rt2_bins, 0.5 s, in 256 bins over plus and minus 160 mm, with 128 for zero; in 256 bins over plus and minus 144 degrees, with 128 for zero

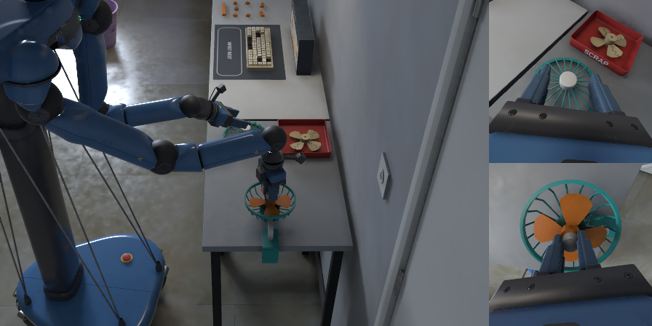R 648 -15 867, 0 1 -100, 53 -85 -1, 25. L 501 363 849, 68 49 -55, 59 -81 0, 62. Camera 730 -1404 2251, -9 74 -67, 99 13 1

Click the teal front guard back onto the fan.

0 128 128 128 128 128 128 159 128 128 128 128 128 128 86
